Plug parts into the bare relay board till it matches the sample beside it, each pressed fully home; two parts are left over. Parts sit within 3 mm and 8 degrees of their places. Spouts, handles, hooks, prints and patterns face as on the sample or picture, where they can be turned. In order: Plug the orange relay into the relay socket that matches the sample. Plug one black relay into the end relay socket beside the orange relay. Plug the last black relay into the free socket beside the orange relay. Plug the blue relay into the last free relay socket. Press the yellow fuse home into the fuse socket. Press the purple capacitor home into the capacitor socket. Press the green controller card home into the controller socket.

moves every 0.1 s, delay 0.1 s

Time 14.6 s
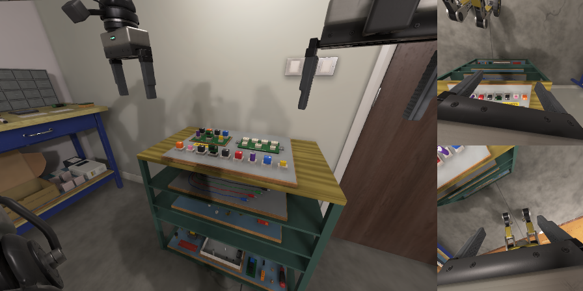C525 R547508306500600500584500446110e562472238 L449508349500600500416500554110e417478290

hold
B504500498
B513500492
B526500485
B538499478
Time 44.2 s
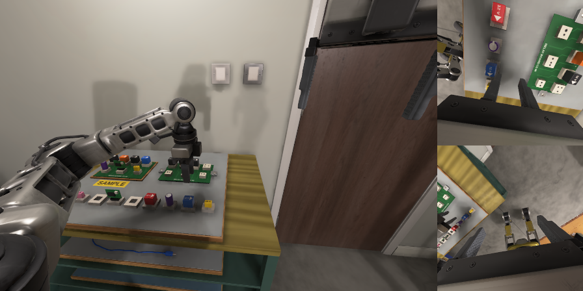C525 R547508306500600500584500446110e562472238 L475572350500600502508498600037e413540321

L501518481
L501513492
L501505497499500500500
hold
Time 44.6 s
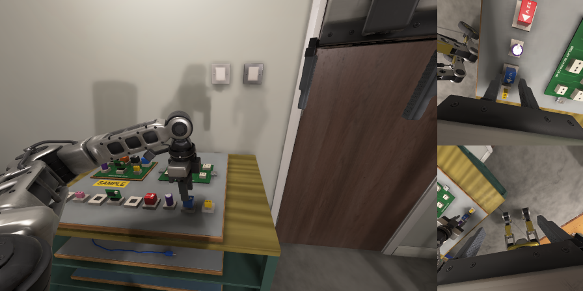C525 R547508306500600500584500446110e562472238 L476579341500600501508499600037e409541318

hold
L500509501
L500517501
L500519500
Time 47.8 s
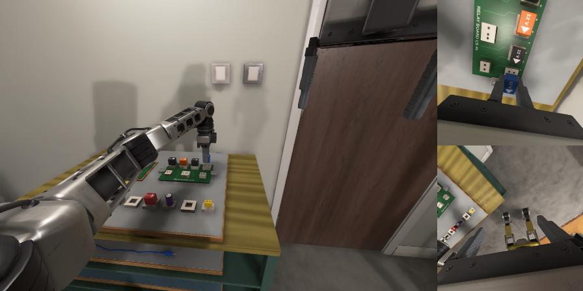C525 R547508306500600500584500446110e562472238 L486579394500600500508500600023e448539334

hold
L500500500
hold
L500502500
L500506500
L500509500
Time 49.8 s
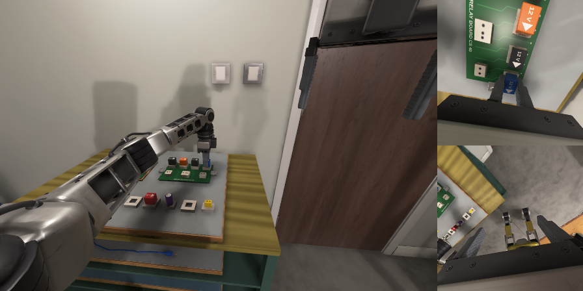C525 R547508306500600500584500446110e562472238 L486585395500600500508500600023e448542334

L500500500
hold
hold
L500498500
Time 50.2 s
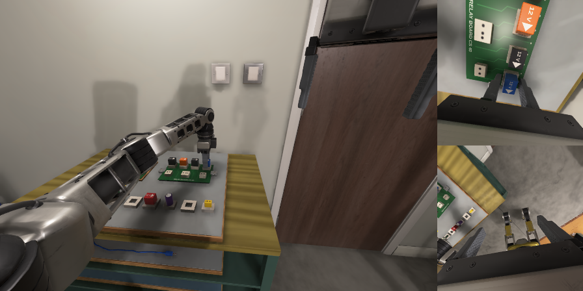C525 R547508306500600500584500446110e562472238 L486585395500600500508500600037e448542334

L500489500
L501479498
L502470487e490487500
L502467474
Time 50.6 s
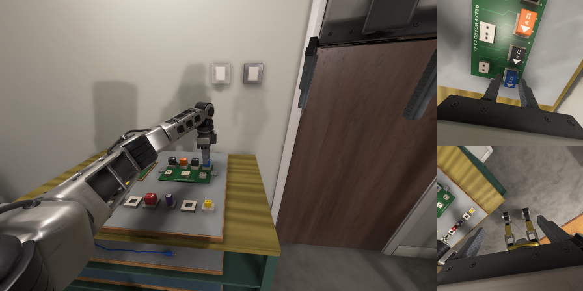C525 R547508306500600500584500446110e562472238 L486579394500600501508499600037e448540334

L503476460e470495495
L505489450499500500488e467499493
L504497444e466497491
L504500443e471498491
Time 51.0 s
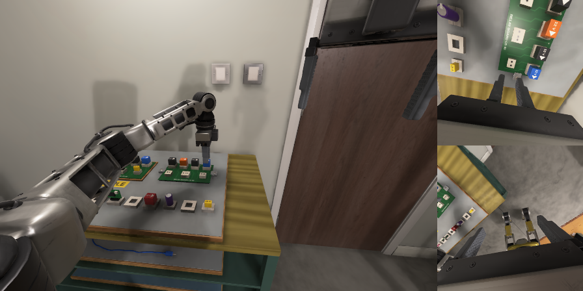C525 R547508306500600500584500446110e562472238 L488570375500600501509499600025e436537332

L505501443
L505504444
L505511447
L505519452
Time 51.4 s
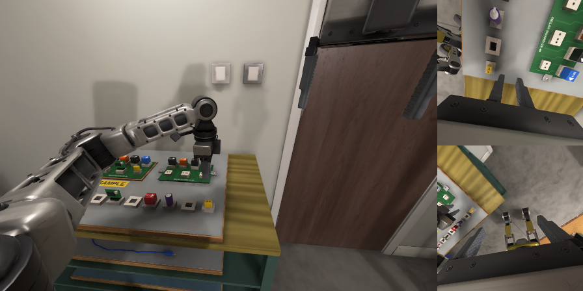C525 R547508306500600500584500446110e562472238 L490571351500600501509499600025e426537329

L503523468
L501523484
L500515494
hold
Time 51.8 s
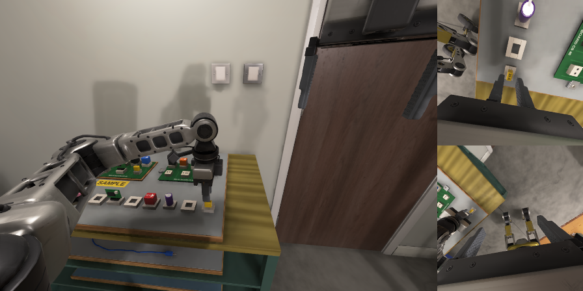C525 R547508306500600500584500446110e562472238 L491580339500600500508500600025e422540327

L501500500
hold
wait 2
L500506500
L500512500
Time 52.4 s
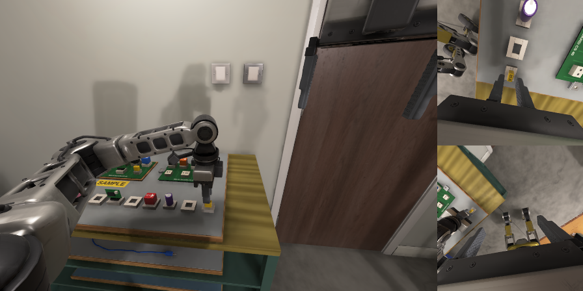C525 R547508306500600500584500446110e562472238 L491580339500600500508500600025e422541327

L500514501
L500514500
L500511500
L499507500
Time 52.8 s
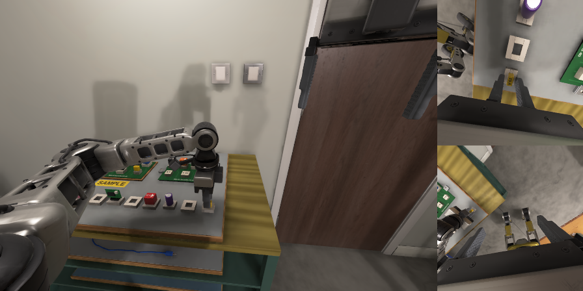C525 R547508306500600500584500446110e562472238 L492586339500600500508500600025e422543326

L500504500
hold
hold
L500499500500500500475
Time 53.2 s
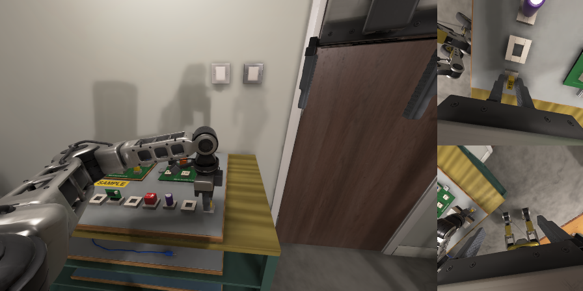C525 R547508306500600500584500446110e562472238 L492588339500600500509500600025e421543326

hold
L500500500
hold
L500499500
L500492500
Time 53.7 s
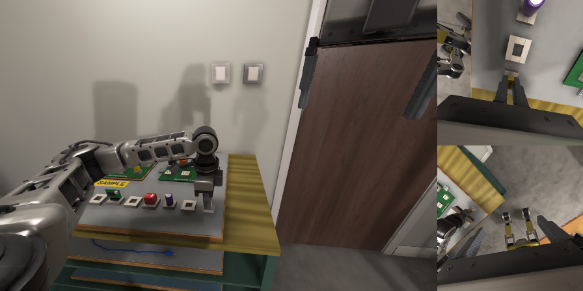C525 R547508306500600500584500446110e562472238 L492588339500600500509500600011e421543326

L500484502
L497478513
L495476526
L493482536e505492503
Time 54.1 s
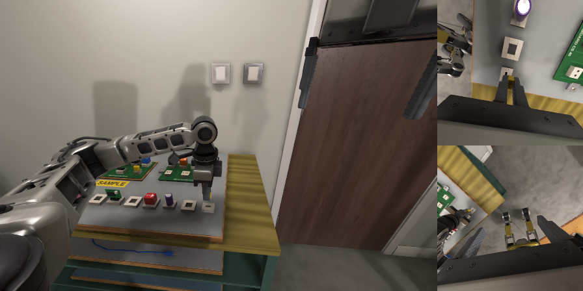C525 R547508306500600500584500446110e562472238 L491580343500600500508500600011e422542327

L491491542e505493503
L490498546
L491501546
L492502545
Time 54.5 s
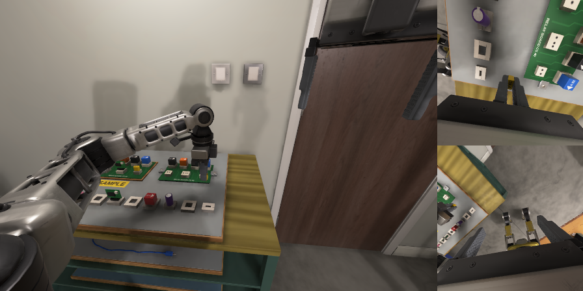C525 R547508306500600500584500446110e562472238 L487577362500600499508501600011e425539328

L492504542
L494507531
L496508520
L498506509
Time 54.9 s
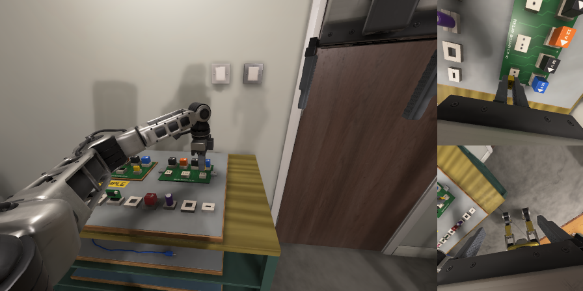C525 R547508306500600500584500446110e562472238 L483579377500600499508501600011e431539330

hold
hold
hold
L500504500
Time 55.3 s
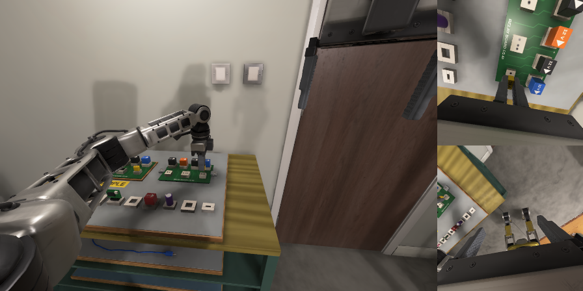C525 R547508306500600500584500446110e562472238 L483580379500600500509500600011e431539331

L500508500
L500510500
L500510500
L500512500
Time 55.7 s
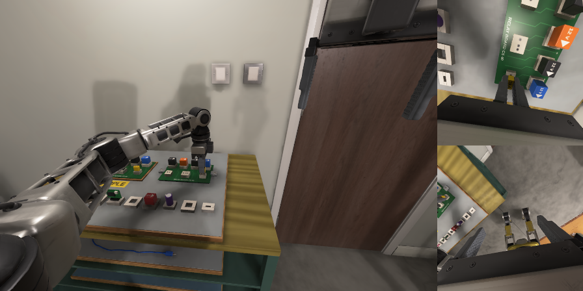C525 R547508306500600500584500446110e562472238 L483583379500600500508500600011e431541331

L500515500
L500521500
L500526500
L499525500
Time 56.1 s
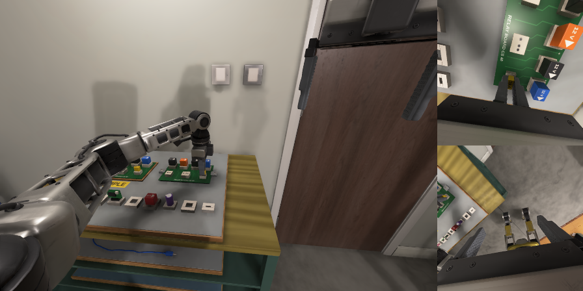C524 R547508306500600500584500446110e562472239 L483586380501600501508499600011e431542331

L499523500
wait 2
L500513500
L500504500
L500502500
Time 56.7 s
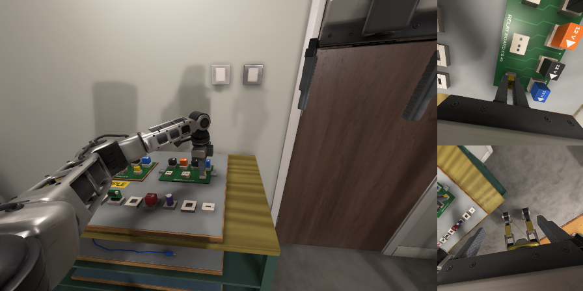C524 R547508306500600500584500446110e562472239 L483586379500600501508499600011e431542331

L500500500500500500514
hold
hold
hold
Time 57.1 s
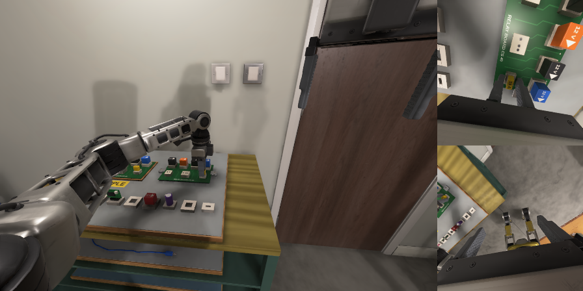C525 R547508306500600500584500446110e562472238 L483585379500600500508500600025e431542330

L500499500
L500491500
L499482498e498490500
L493475488
L485473476
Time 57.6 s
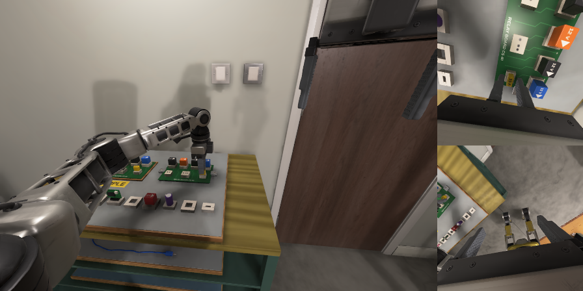C525 R547508306500600500584500446110e562472238 L483582378500600500509500600025e431540330

L478480466
L475490461500500500510
L474497458
L473500457
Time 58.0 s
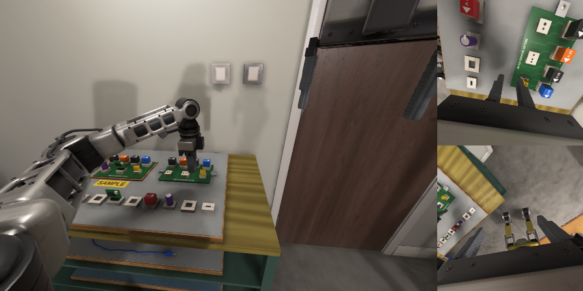C525 R547508306500600500584500446110e562472238 L475573365500600501509499600035e418537324

L474503458
L476506461
L482509470
L489511481
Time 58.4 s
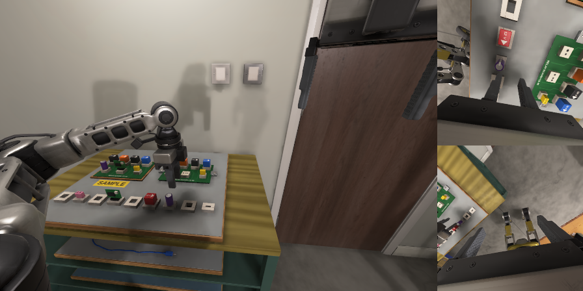C525 R547508306500600500584500446110e562472238 L464574347500600501508499600035e402535312

L495508492
L498503498
hold
hold
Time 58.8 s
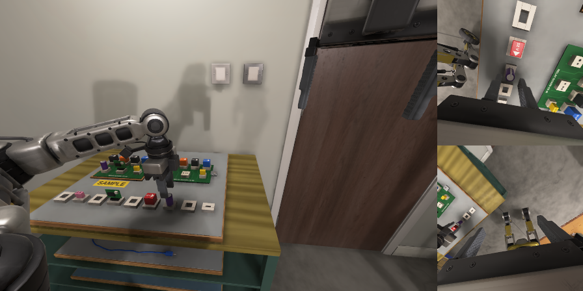C525 R547508306500600500584500446110e562472238 L461577342500600501509499600035e398534308

L500510500
L500520500
L499520500
L500515500
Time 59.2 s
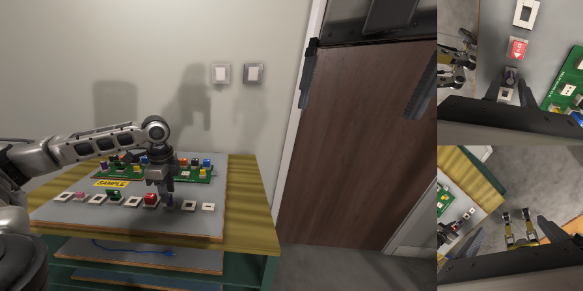C525 R547508306500600500584500446110e562472238 L461582342500600500509500600035e398535307

L500511500
L500507500
L500504500
L500501500
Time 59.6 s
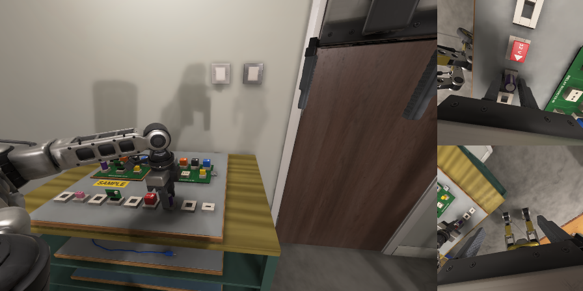C525 R547508306500600500584500446110e562472238 L461587342500600500509500600035e397535307

hold
L500500500499500500465
hold
hold
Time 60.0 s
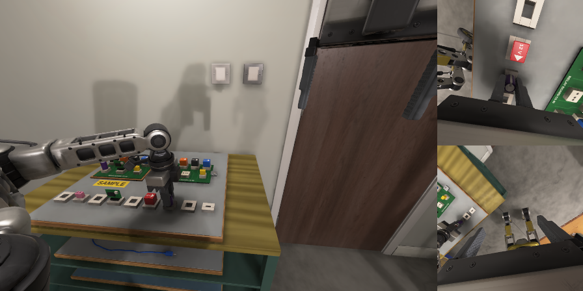C525 R547508306500600500584500446110e562472238 L461587342500600500508500600021e397535307

hold
L500499500
L500491500
L499483503
L496478514
L492476527
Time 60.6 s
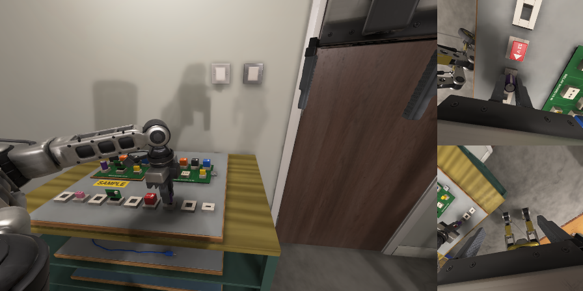C525 R547508306500600500584500446110e562472238 L460583342500600500508500600021e398535307

L488483537
L486492543
L486498545
L486500546e514501515
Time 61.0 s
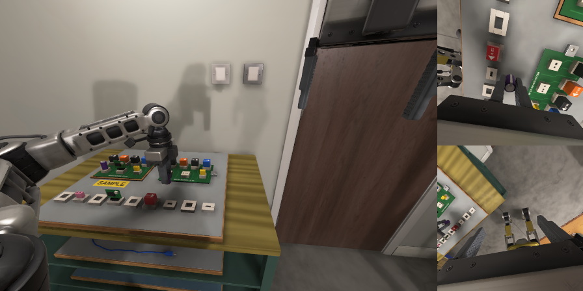C525 R547508306500600500584500446110e562472238 L455576357500600499508501600021e402536312

L486502545
L486504542
L489507532
L493508521
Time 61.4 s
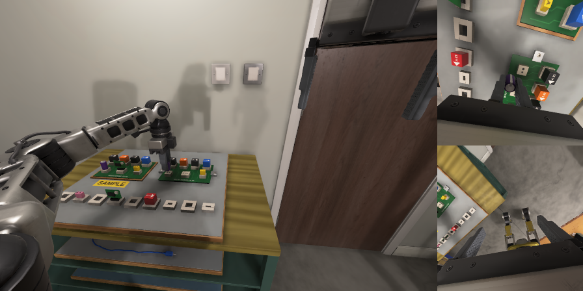C525 R547508306500600500584500446110e562472238 L449576376500600499508501600021e409537319

L497506510
hold
hold
L500500500501500500500
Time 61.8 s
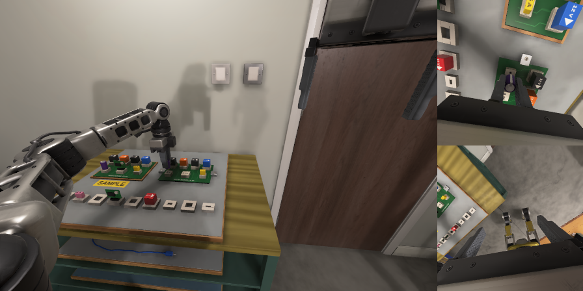C525 R547508306500600500584500446110e562472238 L447579382500600499509501600021e412537321

hold
hold
L500504500
L500509500500501500500
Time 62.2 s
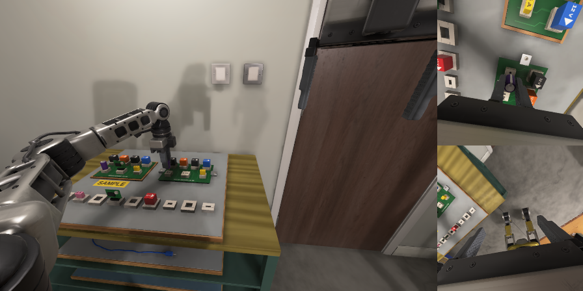C525 R547508306500600500584500446110e562472238 L447579382500600500509500600021e412537320

L500510500
L500509500
L500512500
L500515500
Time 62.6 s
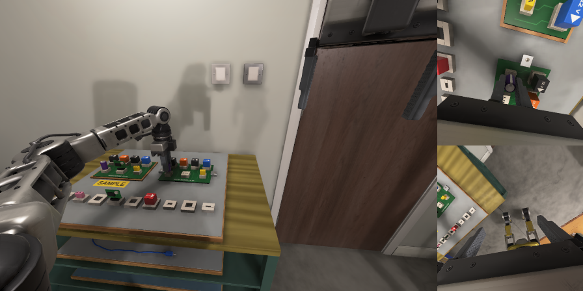C525 R547508306500600500584500446110e562472238 L447582382500600500509500600021e411538320

L500521500
L500525500
L500524500
hold
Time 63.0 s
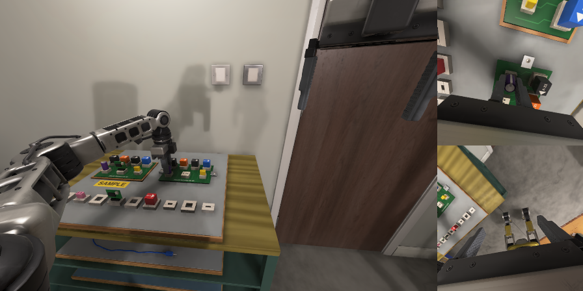C524 R547508306500600500584500446110e562472239 L447585383501600502509498600021e411539321

hold
L500512500
L500504500
L500501500
L500500500499500500514
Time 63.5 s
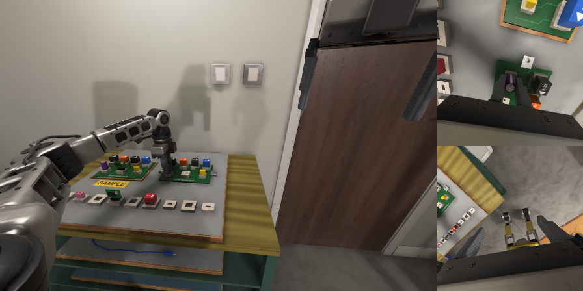C525 R547508306500600500584500446110e562472238 L447584382500600501509499600021e411539320

hold
hold
hold
L500499500
L500491500
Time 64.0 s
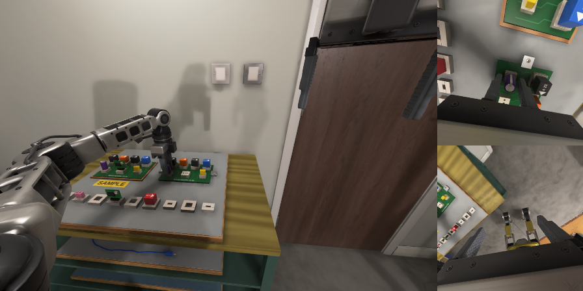C525 R547508306500600500584500446110e562472238 L447584382500600500509500600035e411539320

L499481499
L495472494
L488467487
L478474477
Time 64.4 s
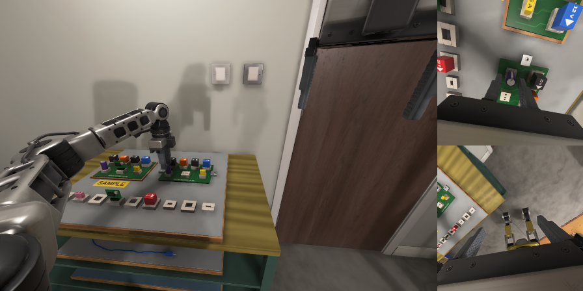C525 R547508306500600500584500446110e562472238 L446577381500600500509500600035e411537320

L471485469500500500487
L467494464
L467499463
L467501464500499500500
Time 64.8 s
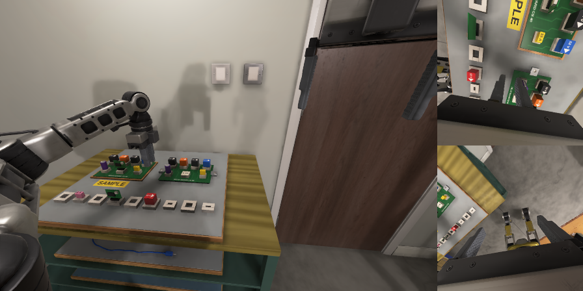C525 R547508306500600500584500446110e562472238 L435569368500600500509500600022e399534309

L467502464e474493459
L467505465
L470509468
L479513477
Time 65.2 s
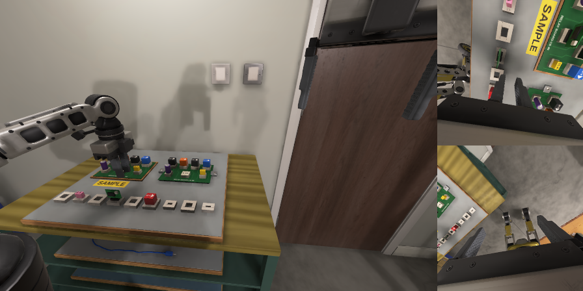C525 R547508306500600500584500446110e562472238 L420570352500600501508499600022e387530289

L489514487
L495509495
hold
hold
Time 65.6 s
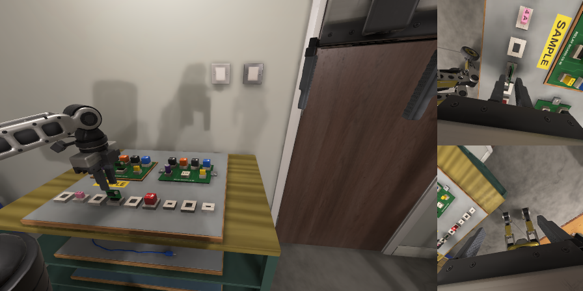C525 R547508306500600500584500446110e562472238 L414575345500600500508500600022e384529280

L501509500
L500518500
L500519500
L500515500
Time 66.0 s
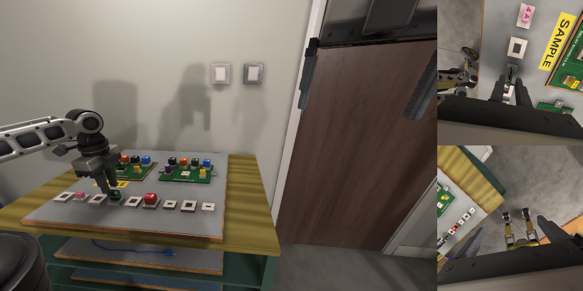C525 R547508306500600500584500446110e562472238 L414579345500600500508500600022e384529280

L500510500
L500507500
hold
hold
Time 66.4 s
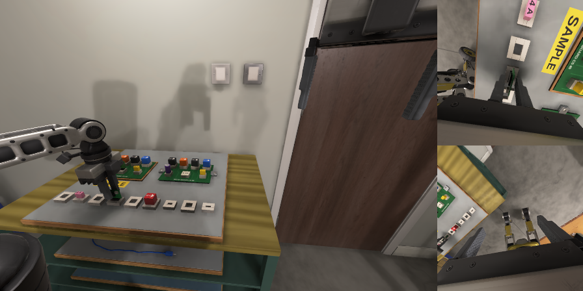C525 R547508306500600500584500446110e562472238 L414584345500600500508500600022e384528279

L500500500500500500478
hold
hold
hold
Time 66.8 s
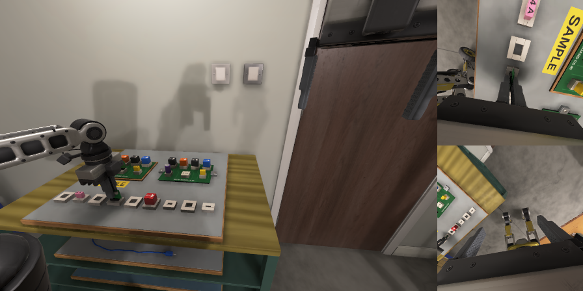C525 R547508306500600500584500446110e562472238 L414584345500600500508500600005e384528279

L500498500
L500490500
L501481501
L508471506
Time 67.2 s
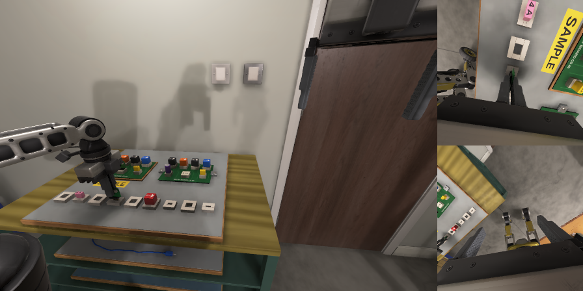C525 R547508306500600500584500446110e562472238 L414581345500600500508500600005e384528279

L517465511
L528473518
L537485525
L542494528
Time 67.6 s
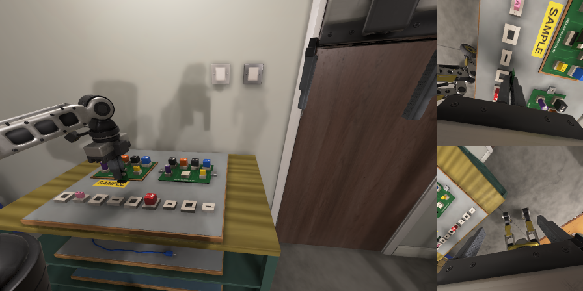C525 R547508306500600500584500446110e562472238 L423569351500600500508500600005e387529288

L543499528
L542500528
L542500529
Re500500501 L543501529e535505536
